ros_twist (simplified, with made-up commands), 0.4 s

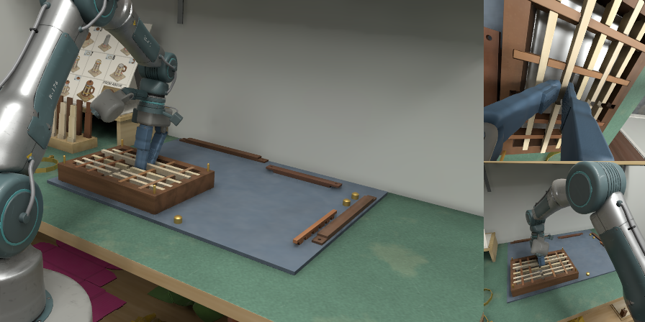R 561 186 57, -21 1 -98, -98 0 21, 9. Base. Camera -371 -695 506, 80 51 -32, 55 -83 6

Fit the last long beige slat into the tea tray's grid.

twist: {linear: {x: 0.001, y: 0.001, z: -0.008}, angular: {x: -0.03, y: -0.01, z: 0.00}}
gripper: {position: 0.000}
cmd_vel: {linear: {x: 0.000, y: 0.000}, angular: {z: 0.000}}
